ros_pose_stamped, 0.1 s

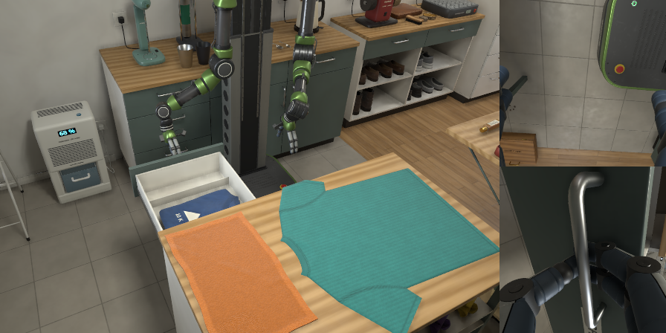R 205 -523 728, 85 0 -53, 53 0 85, 0, tips 0 -3 142, 12 0 143, -12 1 144. L 340 -9 754, 0 0 -100, -100 0 0, 126, tips 0 75 145, 12 -74 147, -12 -74 147. Base. Camera 1715 -940 1901, -69 37 -62, 45 89 2
right_pose: {position: {x: 0.2055, y: -0.5227, z: 0.7281}, orientation: {x: 0.617, y: 0.618, z: 0.344, w: 0.345}}
right_gripper: {position: 0.0000}
right_thumb: {thumb_x: 0.0000, thumb_y: -0.0029, thumb_z: 0.1420}
right_index: {index_x: 0.0115, index_y: 0.0004, index_z: 0.1434}
right_middle: {middle_x: -0.0115, middle_y: 0.0005, middle_z: 0.1438}
left_pose: {position: {x: 0.3404, y: -0.0085, z: 0.7538}, orientation: {x: 0.706, y: -0.708, z: -0.002, w: 0.000}}
left_gripper: {position: 0.1261}
left_thumb: {thumb_x: 0.0000, thumb_y: 0.0752, thumb_z: 0.1454}
left_index: {index_x: 0.0115, index_y: -0.0741, index_z: 0.1465}
left_middle: {middle_x: -0.0115, middle_y: -0.0741, middle_z: 0.1465}
base: {forward: 0.0000, left: 0.0000, turn_left: 0.000}

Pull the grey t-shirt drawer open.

right_pose: {position: {x: 0.1894, y: -0.5205, z: 0.7312}, orientation: {x: 0.617, y: 0.618, z: 0.344, w: 0.345}}
right_thumb: {thumb_x: 0.0000, thumb_y: 0.0208, thumb_z: 0.1256}
right_index: {index_x: 0.0115, index_y: -0.0165, index_z: 0.1329}
right_middle: {middle_x: -0.0115, middle_y: -0.0163, middle_z: 0.1340}
left_pose: {position: {x: 0.3396, y: -0.0080, z: 0.7541}, orientation: {x: 0.706, y: -0.708, z: -0.001, w: 0.001}}
base: {forward: 0.0001, left: -0.0001, turn_left: 0.000}
